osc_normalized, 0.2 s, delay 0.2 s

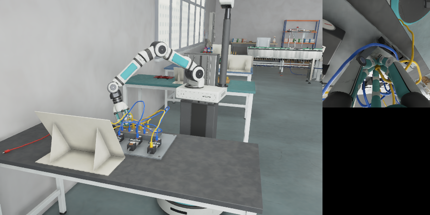R 580 -280 885, 3 38 -92, 8 92 39, 10, tips 0 -10 145, 11 -3 147, 9 12 146, -9 11 146, -10 -3 146. Base. Camera 1980 644 1499, -86 -41 -29, -43 90 1

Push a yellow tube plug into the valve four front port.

[0.007, -0.004, 0.033, 0.000, 0.000, 0.000, 0.77, 0.000, 0.000, 0.000, 0.000, 0.000, 0.000, 0.000, 0.000, 0.000, 0.000, 0.000, 0.000, 0.000, 0.000, 0.000, 0.000, 0.000, 0.000]
